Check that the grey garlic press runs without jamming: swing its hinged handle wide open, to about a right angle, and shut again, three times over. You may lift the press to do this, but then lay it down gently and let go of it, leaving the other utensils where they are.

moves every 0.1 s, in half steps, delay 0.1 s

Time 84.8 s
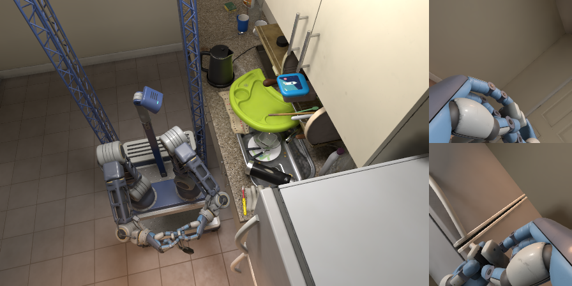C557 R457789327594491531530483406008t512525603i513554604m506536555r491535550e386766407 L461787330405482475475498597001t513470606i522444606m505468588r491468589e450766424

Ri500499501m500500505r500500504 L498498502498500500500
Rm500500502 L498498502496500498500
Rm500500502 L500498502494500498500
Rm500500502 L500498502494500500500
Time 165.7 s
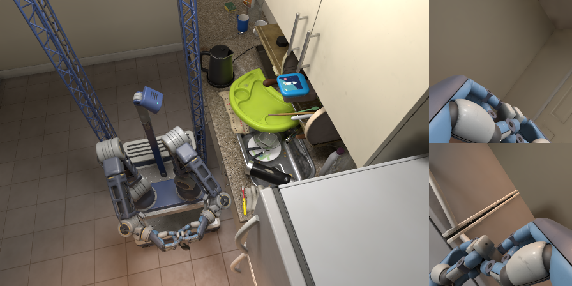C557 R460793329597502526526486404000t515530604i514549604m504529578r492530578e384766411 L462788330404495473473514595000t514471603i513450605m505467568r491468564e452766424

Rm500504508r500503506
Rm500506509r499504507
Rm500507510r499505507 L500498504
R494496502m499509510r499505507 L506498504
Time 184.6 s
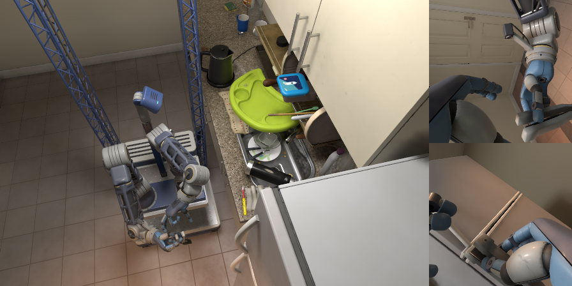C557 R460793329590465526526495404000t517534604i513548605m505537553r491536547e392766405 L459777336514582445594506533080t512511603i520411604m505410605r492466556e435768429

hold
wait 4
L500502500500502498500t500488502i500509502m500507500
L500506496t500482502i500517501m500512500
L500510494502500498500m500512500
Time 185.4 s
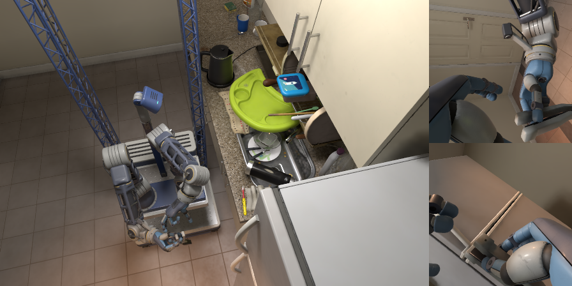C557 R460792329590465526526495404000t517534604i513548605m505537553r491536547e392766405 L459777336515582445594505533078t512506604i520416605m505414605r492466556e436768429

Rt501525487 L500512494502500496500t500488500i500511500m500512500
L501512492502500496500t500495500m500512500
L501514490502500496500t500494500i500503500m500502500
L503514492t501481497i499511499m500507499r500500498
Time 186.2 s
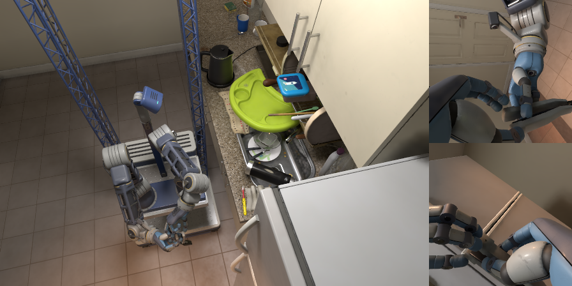C557 R460793329590465526526495404000t516534604i513548605m505537553r491536547e392766405 L460784331518583447594500533030t513479604i519438605m505436604r492466554e438768428

L500510494t499513501m500495502
L502508496t500506500m500497501
L502506498t500501500m500499500
Lt500498500
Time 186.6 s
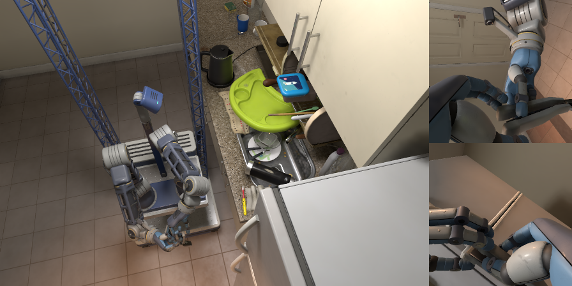C557 R460792329590465526526495404000t516534604i513548605m505537553r491536547e392766405 L461786330518583447595500533046t512491604i520433605m505432606r492466555e438768428

L500500502
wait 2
Rt501525487i505477488 L500498502t500495500i500505500m500505500
L500498500
Lt500495500m500505500
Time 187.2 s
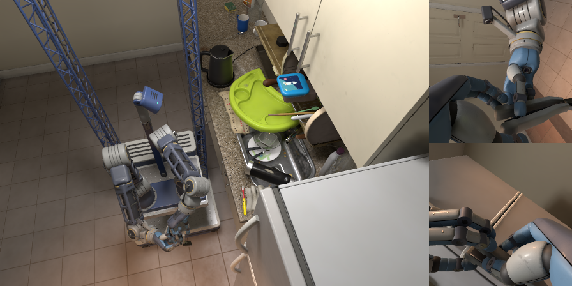C557 R460792329590465526526495404000t516534604i513548605m505537553r491536547e392766405 L461787330518583447595500533042t512488604i520433605m505433605r492466555e439768428

Lt500496500i500504500m500505500
Lt500496500i500499500m500502500
Lt501485497i500507499m500507498r500500499
Lt503469490i499515497m500514495r500500497
Lt505459481i498522494m500521491
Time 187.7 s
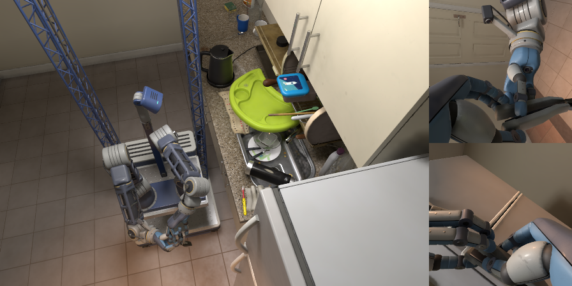C557 R460793329590465526526495404000t516534603i513549605m505537553r491536547e392766405 L461786329518583447595500533034t513483605i520437605m505438605r492466555e439768427

Lt504461482i498520494m499520492
Lt504462483i497521494m499521492r500500498
Rt500519491i504482492 Lr500500498
Rt500507498i501493498 Lt505461481i497523493m500522491r500500498
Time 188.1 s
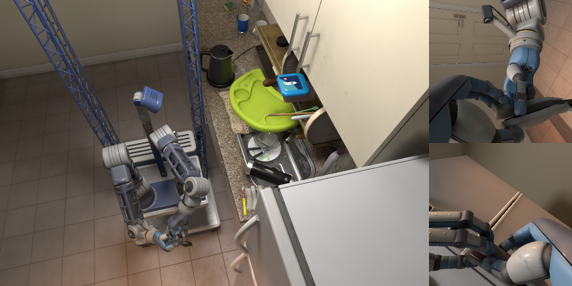C557 R460792329590465526526495404000t516534603i513549605m505537553r491536547e392766404 L461787329518583447595500533030t513481604i520438605m505438605r492466552e439768427

Rt500499500i500501500 Lt505460480r500500498
Rt500498500i500501500 Lm499522491r500500498
Lr500500498
Lr500499498
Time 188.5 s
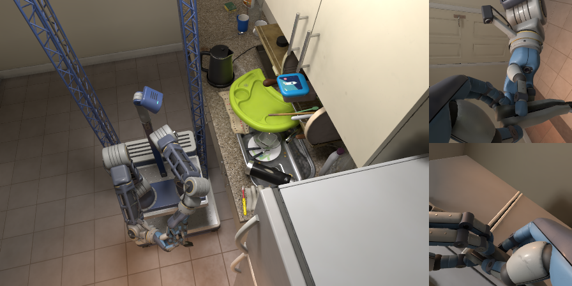C557 R460792329590465526526495404000t515532604i513552605m505537553r491536547e392766405 L461787329518583447595501533023t513478603i520442605m507442605r492466550e439768427

Rt500503499 Lt505467483
hold
Rt501504499i501495499
Rt500505498i501494498 Lm498516492r500499499
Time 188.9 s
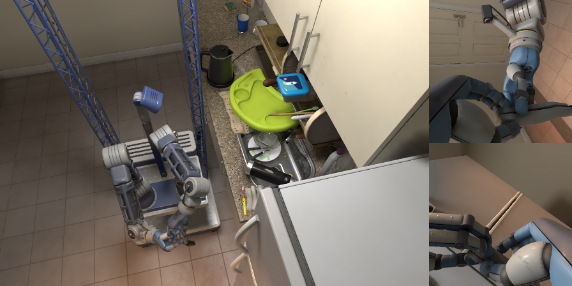C557 R460792329590465526526495404004t515529604i513554606m505537553r491536547e392766405 L461787329518583447595501533017t513474603i519444604m506445604r492465548e439768427

Lt505469484i498516494
Rt500506498i501493498
Rt497501500i500495499m500499509r500498508 Lt504470485m500515493
Rt498507498i502490497m500499508r500498507
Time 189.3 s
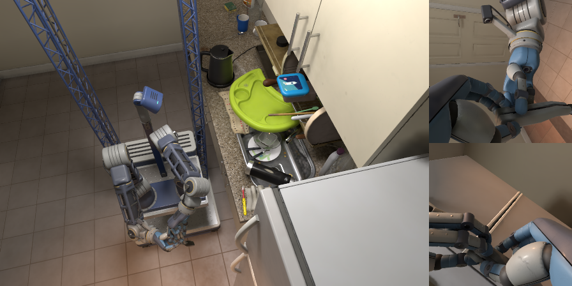C557 R460792329590465526526495404004t516529604i513554606m505537553r491536547e392766405 L461787329518583447595500533017t513474603i519444604m504445604r492464547e439768427

Rt499514495i503483494m500500504r500499504
Rt500518493i503480492m500500498r500500498
Rt500517494i503481493
Rt501519493i504479492m500500497 Lt503477490i499512496m499511495
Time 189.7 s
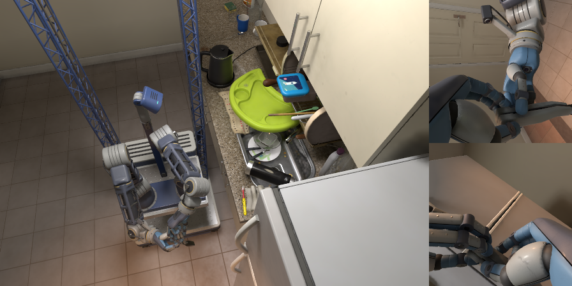C557 R460792329590465526526495404002t515530604i513553605m505536558r491534552e392766405 L461787329518583447595500533017t513474603i519444604m506445604r492464547e439768427

Rt501521491i504477490r500500498 Lt501492498i500504499m500504499
Rm500500497r500501498 Lt500501500i500499500m500499500
Ri501476489r500501498 Lt500503500i500497500m500497500
Rm500501498r500501498 Lt500504499i499495500m500495500
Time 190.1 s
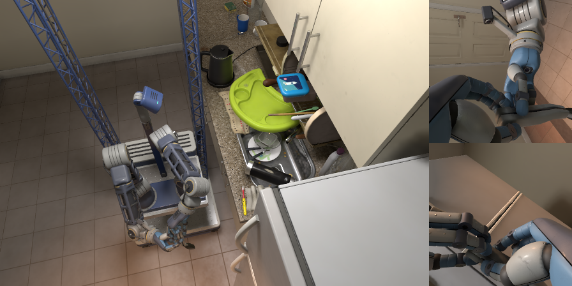C557 R460793329590465526526495404002t515531604i516553606m505536555r491535549e392766404 L461786329518583447595501532020t513477603i519443604m506444604r492464547e439768427

Rt502520491 Lt500509500i500491500m500492500r500501504
Lt500508501i500495501m500495501
Lt500505501i501498501r500501504
Lr500501505
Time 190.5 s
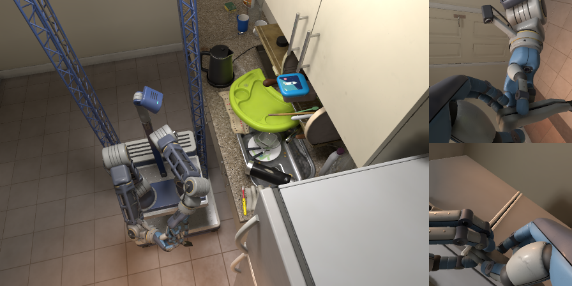C557 R460793329590465526526495404003t515530604i513553605m505537553r491535548e392766405 L461786329518583447595500533036t513484604i519436605m506437605r492465550e439768427

Ri504478491m500501499r500501499
L500496504502498500500t500500501
L497484512502492502500r500500502
L493470520502486506500
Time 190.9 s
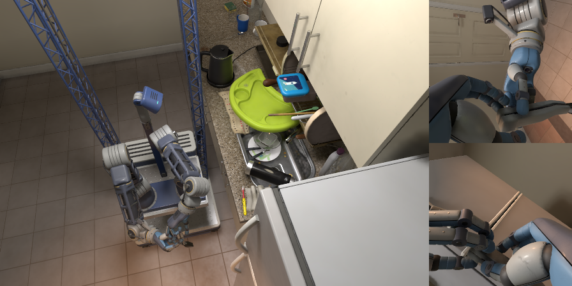C557 R460793329590465526526495404003t515530604i514553605m505538553r491536547e392766405 L461786330518584448594500534036t512485604i520437605m506437605r492466554e439768427

L493472516503480508500
L495482508503474510500
L500488502503468512500
L502492500505466514500e470508494
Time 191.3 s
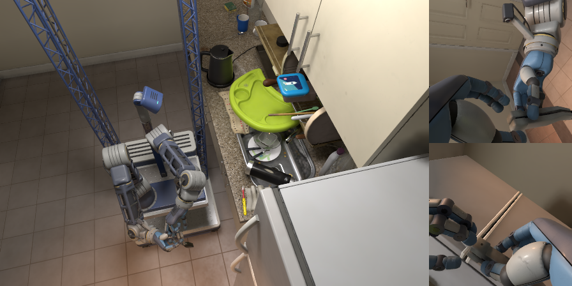C557 R460793329590465526526495404003t515530604i514553605m505538552r491536547e392766405 L460781332521586454587506550036t512485605i520437605m506437605r492466556e434769429

L500494498505466514500
Rt503521490i503477490 L500494498505466514500
L502494498505466512500
L502494498505466512500
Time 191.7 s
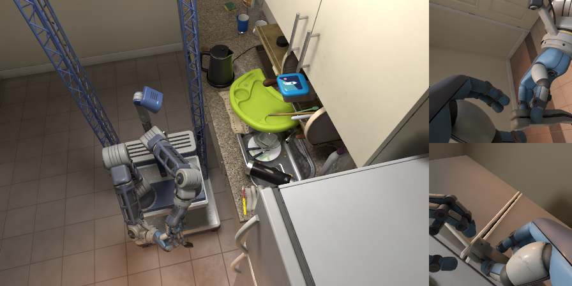C557 R460793329590465526526495404003t515530604i514553605m505538552r491536547e392766405 L460780332522590463570512571036t512485605i520437605m506437605r492466556e428770427

L502492498505466514500
L502492498505466514500
L502494498505466514500
L502494498503466512500
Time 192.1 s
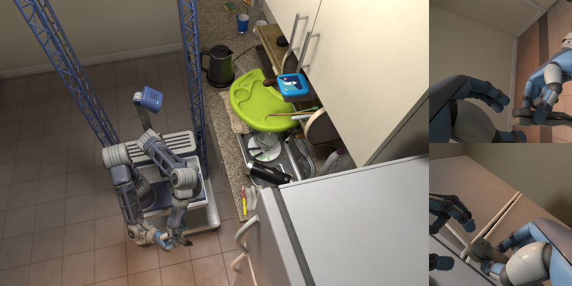C557 R460792329590465526526495404003t516530604i514553605m505538552r491536547e392766405 L461779331521594473547515587036t512485605i520437605m506437605r492466556e424772425

L502494498503466512500
L502494500505466514500
L502494500505466514500e487506485
L502494498505466512500e496502494
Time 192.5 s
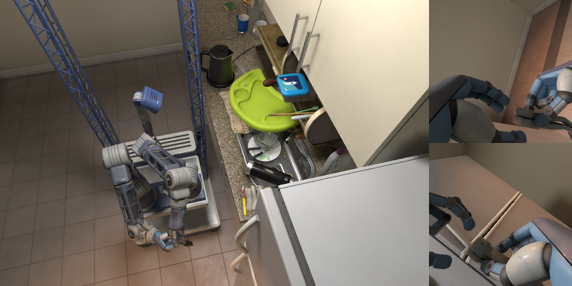C557 R460792329590465526526495404003t516530604i514553605m505538552r491536547e392766405 L461779331517597481521515597036t512485605i520437605m506437605r492466556e419774421

L502494498505466512500e502500494
L502494498505466514500e504500494
L502494498505466514500e505498492
L504494498505468514500
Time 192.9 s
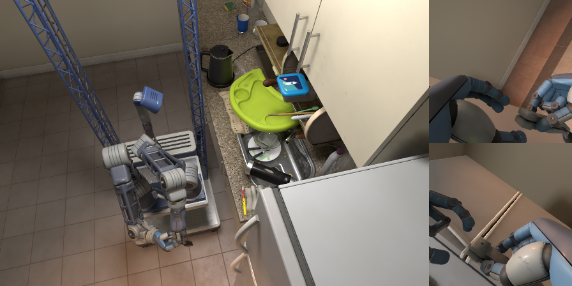C557 R460793329590465526526495404003t516530604i514553605m505538552r491536547e392766405 L462778330510599489494512599036t512485605i520437605m506437605r492466556e419774420

L504494500503470512500e501500488
L500496500503474510500e506498496
L500496502501480508500
L502496502502486506500
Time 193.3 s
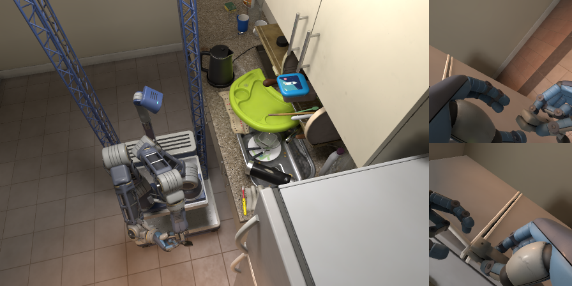C557 R460793329590465526526495404003t516530604i514553605m505538552r491536547e392766405 L462777329503600493472507596036t512485605i520437605m506437605r492466556e420774418

L502498502502492502500
L500498502
hold
L500498502
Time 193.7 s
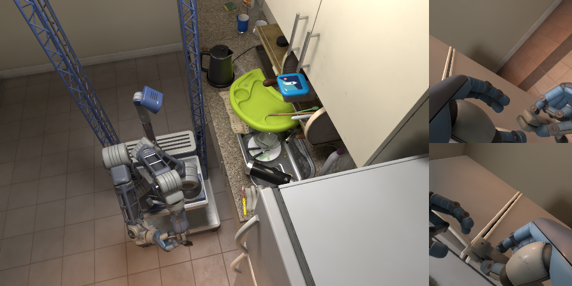C557 R460793329590465526526495404003t516530604i514553605m505538552r491536547e392766405 L462777329502600494467506594036t512485605i520437605m506437605r492466556e419774416

Li500499500
Lt500503500i499496501m499503499
Lt500510501i498488501m499516489
Rt503521491 Lt500519500i496480500m499523476
Lt500522499i495479498m500522463
Lt500516498i495486497m501510471
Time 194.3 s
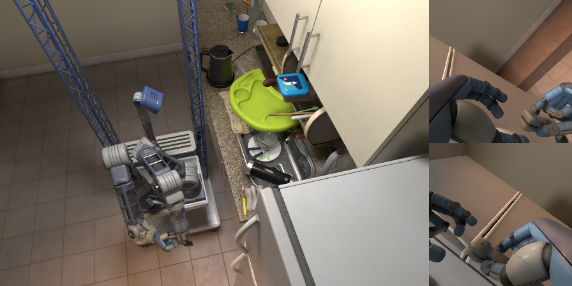C557 R460793329590465526526495404003t516530604i514553605m505538552r491536547e392766405 L462777329502600494467506594043t512494606i518425607m504452594r492466556e419774416

Lm501504485
Lm500502494
Lm500501496
Lt500491501i499505501
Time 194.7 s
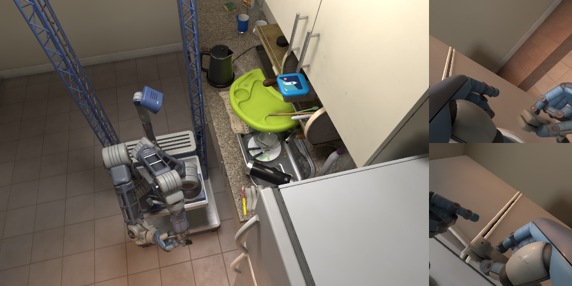C557 R460793329590465526526495404003t517530604i514552605m505538552r491536547e392766405 L462777329502600494467506594060t512510603i513411604m505464566r492466556e419774416

L500502502t500484501i499512501
L500504502502500500500i500511501
L500506502504498500500t500489500i500513500
L500506500t500488500i500512500
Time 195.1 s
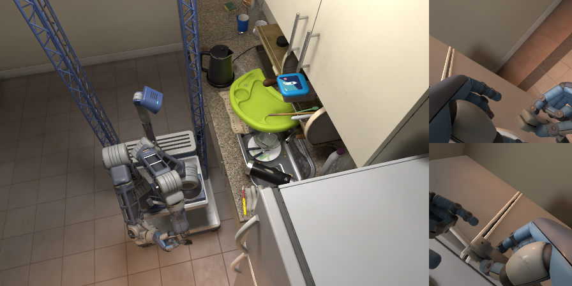C557 R460793329590465526526495404003t517530604i514552605m505538552r491536547e392766404 L462778329502600495467505594041t512497605i512422605m505464562r492466556e419774416

L498508500504498498500t500487500i500512500e504498502
L500508500t500499500i500506500e508496505
L500510500504498500500t501490498i501510499m500500499r500500499
L500512502t500499500i500504500m500499500r499500500
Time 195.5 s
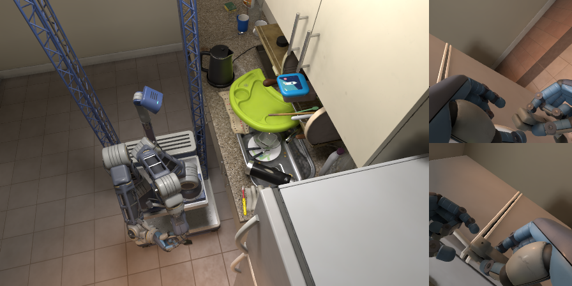C557 R460793329590465526526495404003t517530604i514552605m505538552r491536547e392766405 L462780329503600498466503594023t512485605i512435605m505464562r492466556e420774416

L500512502502500500500t500497500i500504500m500500501r499500500
L500510502t500493499i501508499m500500501r500500499
L500508502t502477493i503523493m500500498r500500498e502498506
L500508502t501493499i501507499m500500499r501500500e505496510
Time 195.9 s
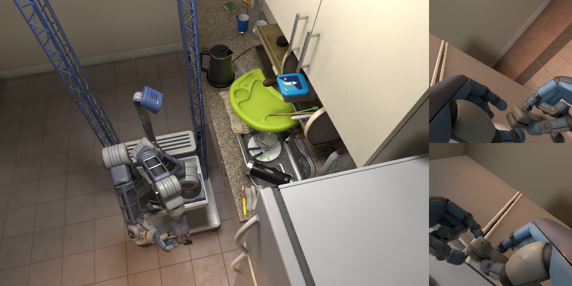C557 R460793329590465526526495404003t517530604i514552605m505538552r491536547e392766405 L462783329502600500465501594017t513481604i513441605m505464563r491466555e419775416

L500508502t500506502i499492502m500500501e502498506
L500508502t499508502i498490502m500500501e498500502
L500508502t499508501m500500501r500500501e496502502
L500506504t500503500i500498500e498502502
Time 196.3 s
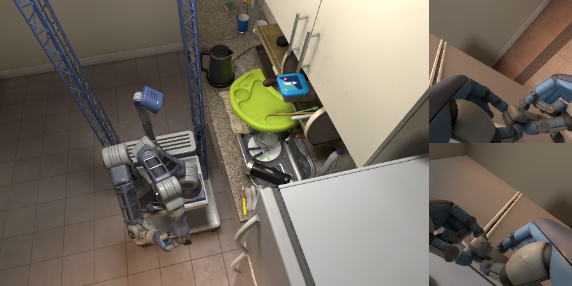C557 R460793329590465526526495404003t517530604i513552605m505538552r491536547e392766404 L462785328502600500465501594015t513480605i513441605m505463562r492466555e419774417

Lt500500499i500501500e498500500
Lt500499500
Lt500499500
L500498502
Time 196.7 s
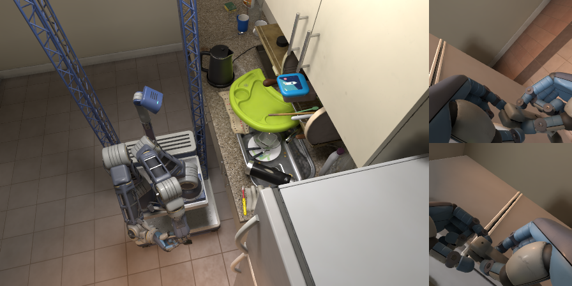C557 R460792329590465526526495404003t517530604i513552605m505538552r491536547e392766405 L462786329502600500465501594018t513482604i512439606m505464562r492466556e419774417

Lt500495500i500507500
hold
Li500507500
L500496502t500496500i501507500
